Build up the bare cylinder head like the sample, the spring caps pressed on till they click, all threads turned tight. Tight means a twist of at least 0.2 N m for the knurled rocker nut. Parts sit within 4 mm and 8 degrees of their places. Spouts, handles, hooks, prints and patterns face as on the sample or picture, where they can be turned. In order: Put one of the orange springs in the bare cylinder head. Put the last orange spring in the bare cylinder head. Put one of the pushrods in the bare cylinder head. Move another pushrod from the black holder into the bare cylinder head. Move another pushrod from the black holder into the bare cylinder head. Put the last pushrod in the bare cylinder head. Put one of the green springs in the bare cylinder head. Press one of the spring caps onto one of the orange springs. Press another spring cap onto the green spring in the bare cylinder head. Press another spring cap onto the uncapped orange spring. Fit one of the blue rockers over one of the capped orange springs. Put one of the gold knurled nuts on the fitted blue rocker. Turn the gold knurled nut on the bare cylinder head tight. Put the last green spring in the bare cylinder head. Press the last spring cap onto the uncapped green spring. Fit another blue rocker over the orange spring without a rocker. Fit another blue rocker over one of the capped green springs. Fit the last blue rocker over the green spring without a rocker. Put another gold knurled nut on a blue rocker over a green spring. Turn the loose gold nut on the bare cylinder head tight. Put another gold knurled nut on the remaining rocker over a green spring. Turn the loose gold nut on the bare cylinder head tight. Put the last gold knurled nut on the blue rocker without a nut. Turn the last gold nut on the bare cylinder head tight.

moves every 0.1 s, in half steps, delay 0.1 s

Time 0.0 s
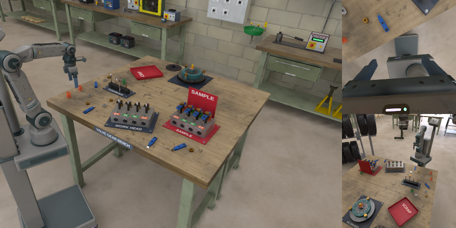C533 R354702627500600501557501418110e305638554

hold
B504500505
B513500517
B526501534
B537502550
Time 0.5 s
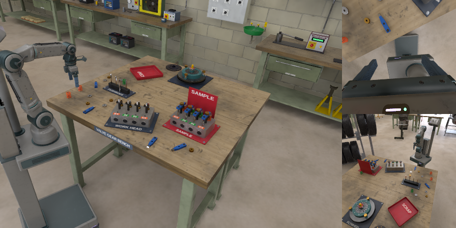C533 R354702631500600501560501420110e307638555

B545503561
R498500502 B550503566
B552503566
B550503563
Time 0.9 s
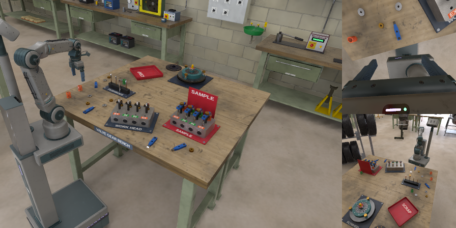C533 R356702652500600501574501432110e322638568

B543502557
B534502545
B523501529
B511501512
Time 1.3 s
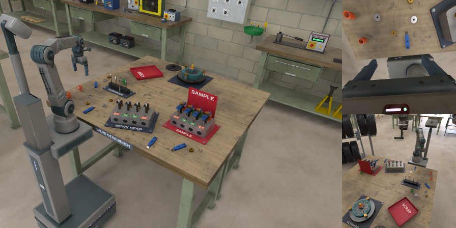C533 R353702671500600501584501446110e336638585

R502500498
hold
hold
hold
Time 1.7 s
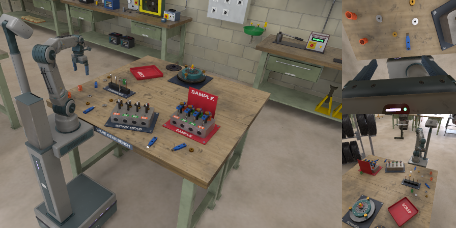C533 R354702671500600501584501446110e337638585

hold
hold
R489500508500498500460 B500500500
R477506517498494500460
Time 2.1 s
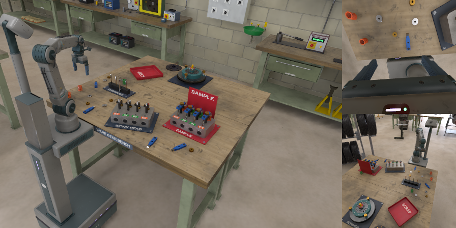C533 R354702672500600501584501446110e336638585

R461520530498488500460
R447536541500484500469
R438548546500482500500
R434556549500482500500
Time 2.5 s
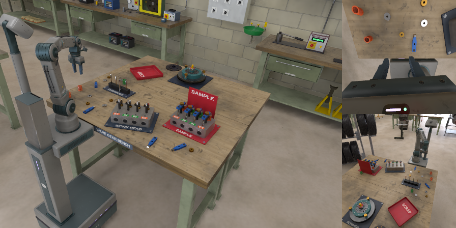C533 R344708679500600500589500454049e338637591

R434560549500482500500
R436562549500482500500
R438564546500482500500
R441568544502484502500
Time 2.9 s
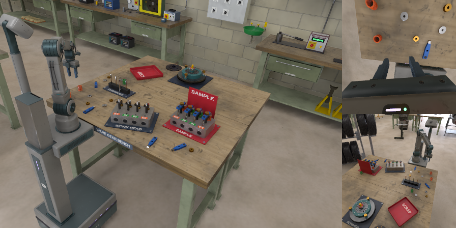C533 R329721690500600499594499467049e340636605

R443570543502484502500
R447574541500486500500
R450578538500486500500
R455582533502488502500
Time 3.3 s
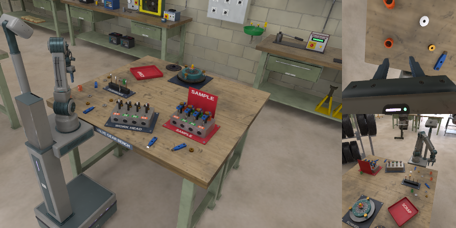C533 R317737699501600499598499478049e341638622

R466578523502490502500
R476570515500492500500
R487550508
R497532505
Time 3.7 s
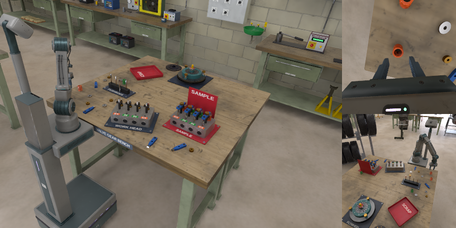C533 R310755704500600499599500485049e340644640

R500514500
hold
hold
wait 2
R500518498
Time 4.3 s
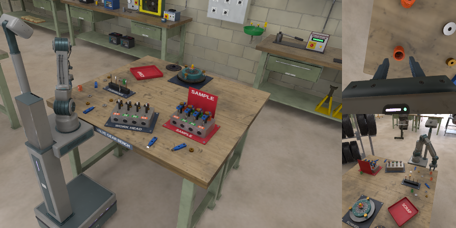C533 R310756704500600500599500485049e339644641

R500536498
R502550500
R502554500
R500546498
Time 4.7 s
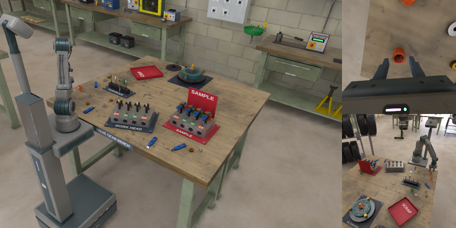C533 R310765704500600499599500485049e339647647

R500534498
R500516500
R500504500
hold
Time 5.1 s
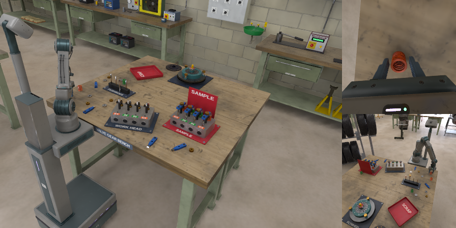C533 R310771704500600500599500485049e338649650

hold
R500502500
R502504500
R502506500
R500510500
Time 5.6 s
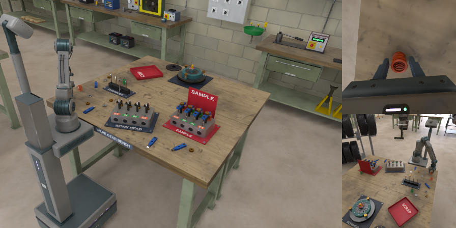C533 R310771704500600500599500485049e338649650

R500512500
R500510500
R500510500
R500512500
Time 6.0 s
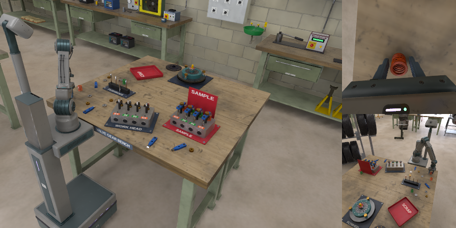C533 R310774704500600500599500485049e338650652

R500512500
R500500500
hold
hold
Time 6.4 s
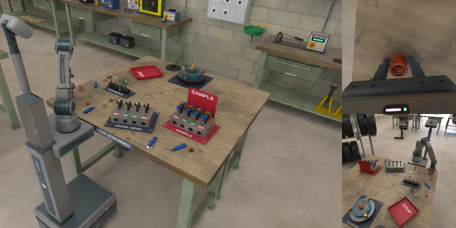C533 R310774704500600500599500485049e338650652

hold
hold
hold
R500498500
R500496500
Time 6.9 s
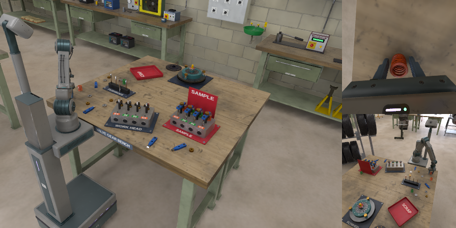C533 R310774704500600500599500485049e338650652

hold
hold
hold
R500500500500500500474
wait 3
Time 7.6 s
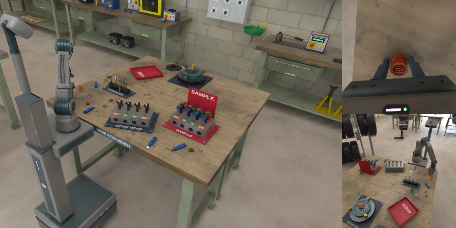C533 R310774704500600500599500485049e338650652

hold
hold
R502490500
R502474498
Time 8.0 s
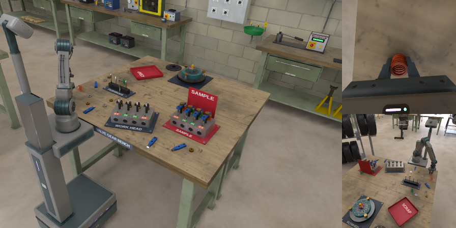C533 R310774704500600500599500485033e338650652

R511458494
R530446486
R554442476
R573444466
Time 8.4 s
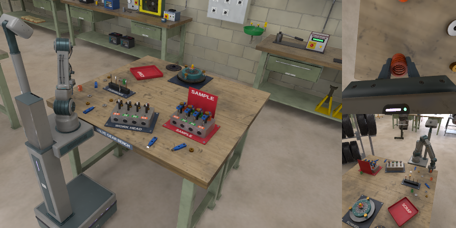C533 R316762701500600500599500485033e341644641

R584450460
R590456459
R591462456
R591464456
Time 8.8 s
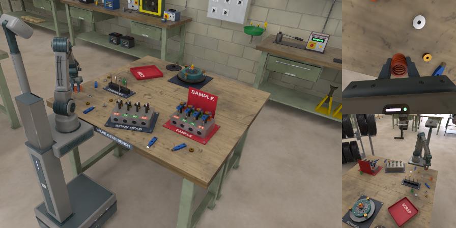C533 R333753693500600500599500485033e344640628

R594466458
R594470458500500500500
R593472456
R593472456
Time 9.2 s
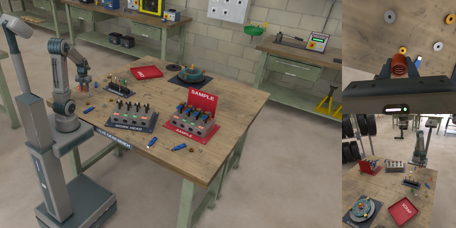C533 R354746684500600500599500485033e345637614

R593474456
R595476456
R595476456
R596478458498500500500
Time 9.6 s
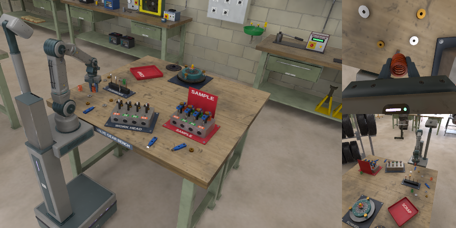C533 R375741674500600501599500485033e344636606

R596478458
R596480458
R595480456
R595482456
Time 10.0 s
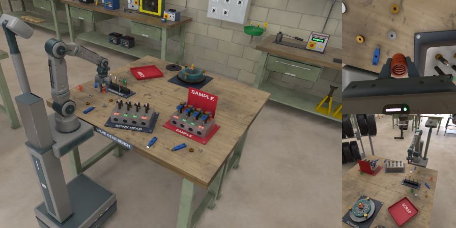C533 R396736665499600500599501485033e345636605

R598482457
R598482457
R597484455
R595484456
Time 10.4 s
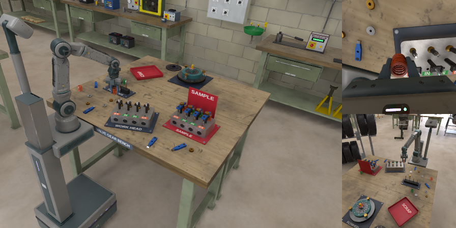C533 R417732655500600500599500485033e351637609

R597486455
R597486455
R598488457
R597490455
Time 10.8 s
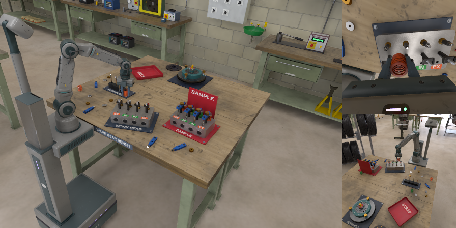C533 R439729645500600500599500485033e361639614

R597492455
R597492455
R592496458502500500500
R584502462
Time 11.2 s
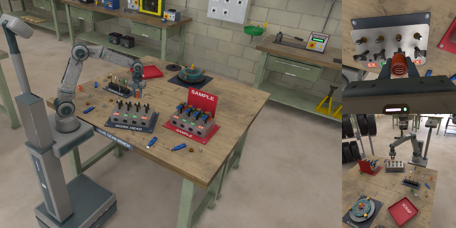C533 R460727636500600500599500485033e375643619

R565506469
R541510480
R521510490
hold
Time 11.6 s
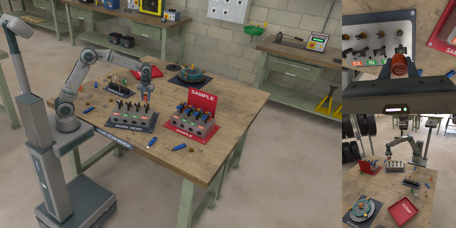C533 R473729630500600500599500485033e387649620

hold
hold
hold
R502500512
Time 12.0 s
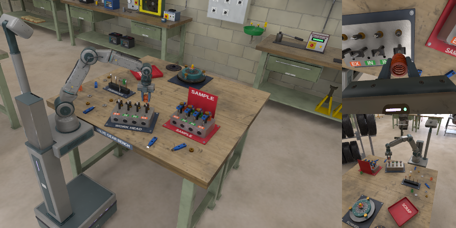C533 R473729630500600500599500485033e388650620

R505500526
R508508543
R512518555500502500500
R512528551
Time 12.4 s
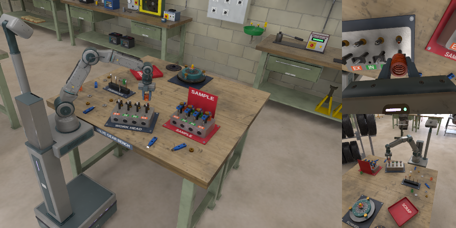C533 R474730636500600500599500485033e389651622

R507532537
R504526520
R501520506
R500512500
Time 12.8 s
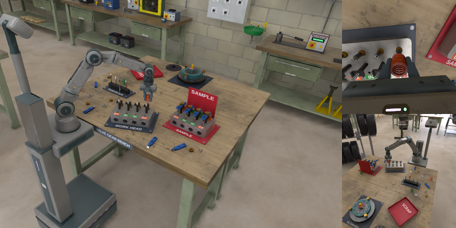C533 R476736643500600500599500484033e393654626

hold
hold
hold
R500512500
R500526500
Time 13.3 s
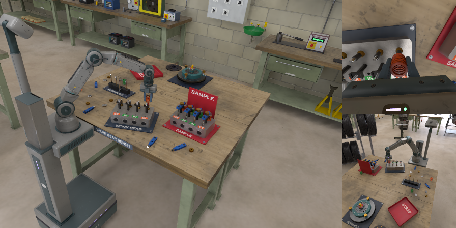C533 R476737643500600500599500484033e393654626

R500536500
R498538500
R498540500
R500538500
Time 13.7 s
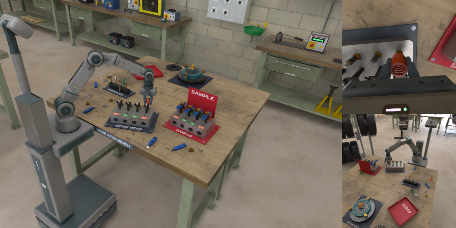C533 R476744643500600500599500484033e395656627

R500532498
R500524498
R500518500
R500516502
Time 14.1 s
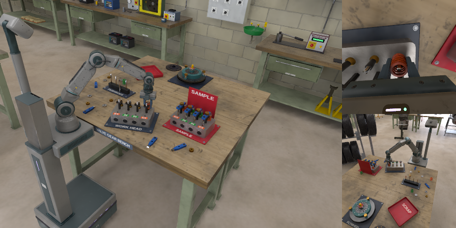C533 R476752643500600500599500484033e397657628

R500514500
R498510500
R498506500
hold
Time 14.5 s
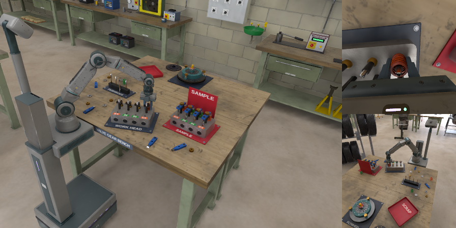C533 R476754643500600500599500484033e398658628

hold
R500500500500500500500
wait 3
R500500500500500500510
R500500500500500500509
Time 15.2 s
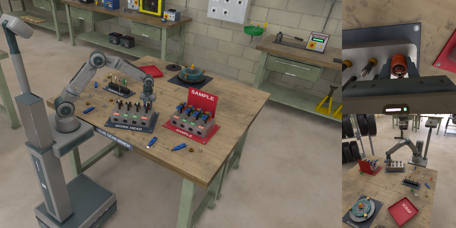C533 R476754643501600500599499484033e397658628

hold
hold
R500494500
R500478500
R500456500500500502500
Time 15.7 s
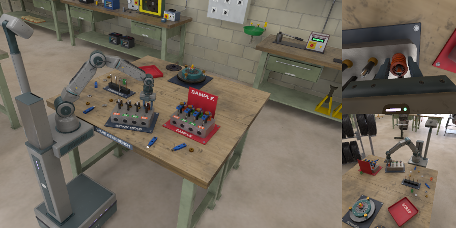C533 R476753643501600500599499484042e397658628

R500436500
R498432500
R494448503
R482466512
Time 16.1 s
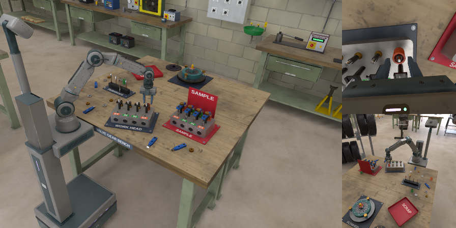C533 R475739643500600500599500484042e393654626

R458478526
R434484541498500500507
R416488552
R407494558500500500500
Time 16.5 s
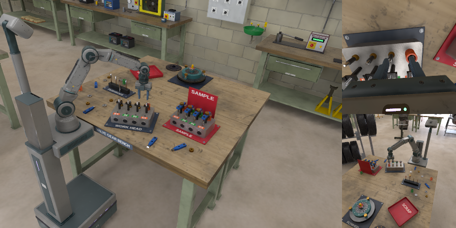C533 R465736650500600500599500484049e387650626

R405498559
R405500557
R407502556
R407504558
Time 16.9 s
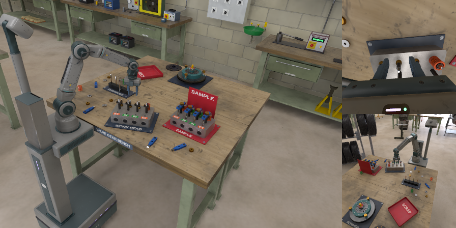C533 R444735663500600500599500484049e373644625

R405504559
R405504559500500500500
R405506559
R407506556
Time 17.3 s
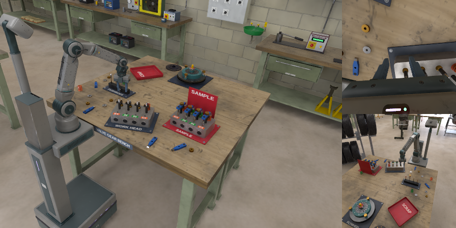C533 R423736676500600500599500484049e363641624

R407506558
R407508558
R407510558
R407510558
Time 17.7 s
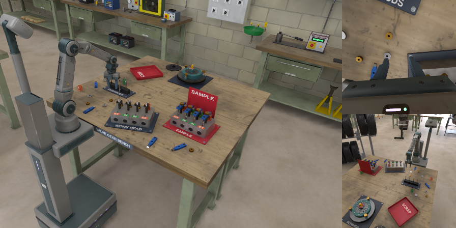C533 R402738688500600500599500484049e357640624

R407510556
R407512556
R405512559
R407514558500500500500
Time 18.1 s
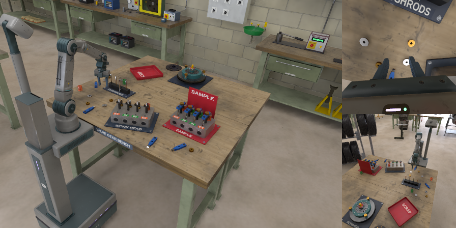C533 R381741701500600500599500484049e353640628

R407514558
R407514558
R407516558
R407520556
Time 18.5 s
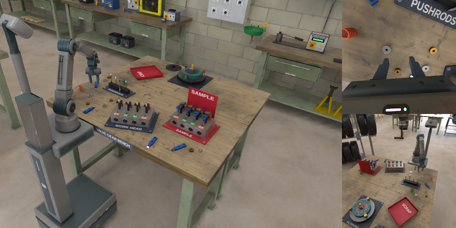C533 R361744713500600500599500484049e350643636

R409520556
R409522558
R409526558
R413530555
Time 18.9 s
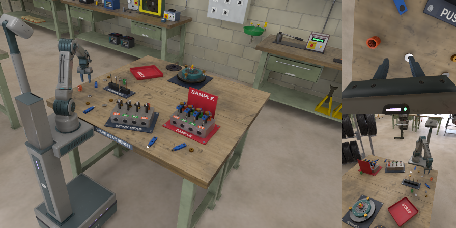C533 R340748726500600499599500484049e345648647

R421534547e463532550
R438534538
R462530523
R484524511
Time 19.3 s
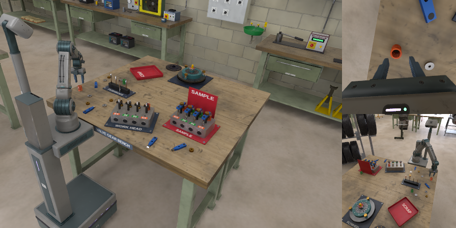C533 R324756735500600499599500484049e338655659

hold
R498502500
hold
hold
R502510500
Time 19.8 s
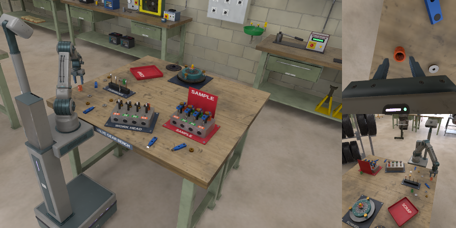C533 R323758736500600500599500484049e337657661

R504522499
R504532499
R502538500
R500532500
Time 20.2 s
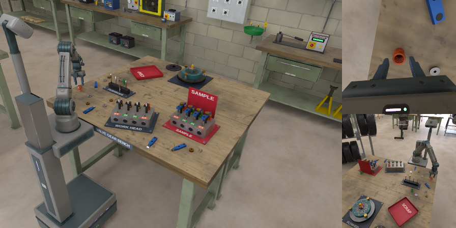C533 R323762736500600500599500484049e337658663

R500520500
R500508498
hold
R500500500
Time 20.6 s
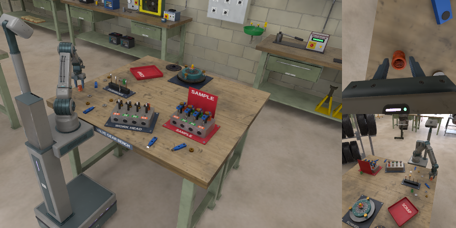C533 R323767736500600500599500484049e337660665

hold
R500500500500498500474
hold
hold
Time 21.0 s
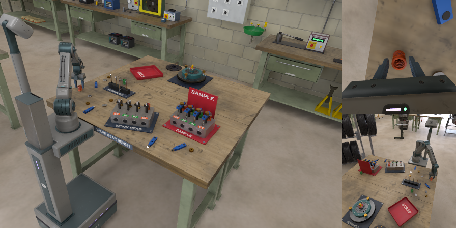C533 R323767736500600500599500485035e337660665

hold
R502496500
R502482500
R504466497
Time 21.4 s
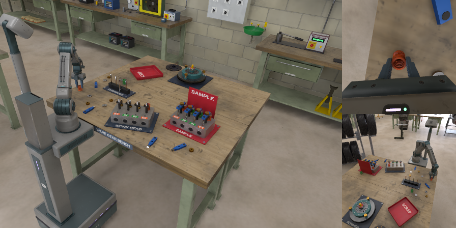C533 R324767736500600500599500485033e337660664

R516452487
R532444474
R551442458
R565446445
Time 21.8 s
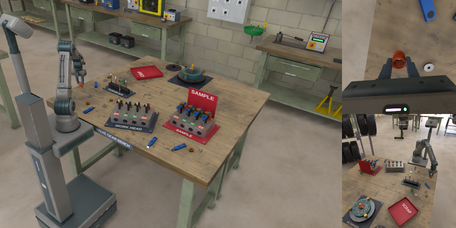C533 R328756732500600500599501485033e339654658

R572452440
R576458437
R576462437
R576466437
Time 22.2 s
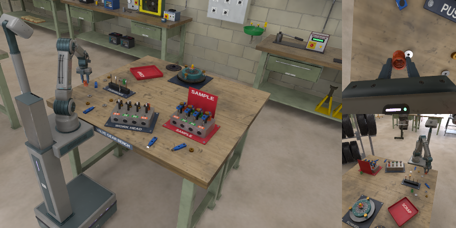C533 R344746719500600500599500485033e344646644

R578468437
R577470435
R577472435
R577474435
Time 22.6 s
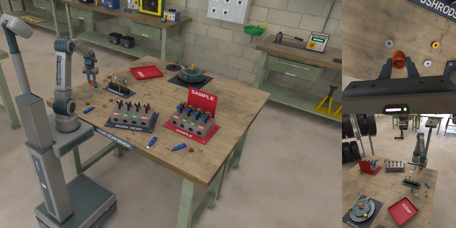C533 R361739705500600500599500485033e348640630

R579476434
R579478434
R580478436
R580480436
